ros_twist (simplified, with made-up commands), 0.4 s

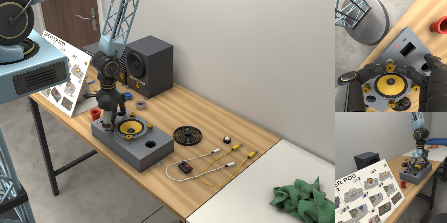R 394 87 100, -1 2 -100, 70 72 1, 21, tips 0 -25 159, 30 94 176, 0 20 161, -30 94 176. Base. Camera -168 -977 996, 51 64 -58, 78 -62 0

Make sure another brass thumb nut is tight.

twist: {linear: {x: 0.003, y: 0.000, z: 0.030}, angular: {x: 0.00, y: 0.00, z: 0.00}}
gripper: {position: 0.024}
thumb: {thumb_x: 0.000, thumb_y: 0.011, thumb_z: -0.003}
index: {index_x: 0.000, index_y: 0.061, index_z: -0.037}
middle: {middle_x: 0.000, middle_y: -0.001, middle_z: -0.003}
ring: {ring_x: 0.000, ring_y: 0.061, ring_z: -0.039}
cmd_vel: {linear: {x: 0.000, y: 0.000}, angular: {z: 0.000}}
